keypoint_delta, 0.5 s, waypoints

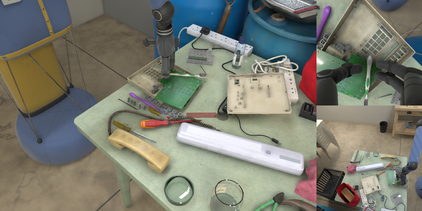R 30 716 882, 7 100 0, 11 -1 99, 29, tips 0 -26 159, 15 25 160, -15 25 160. Camera 754, -1 72 69, 100 1 0

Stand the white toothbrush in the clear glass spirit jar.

R500516501500500494501500503t500500500i500499500m500499500
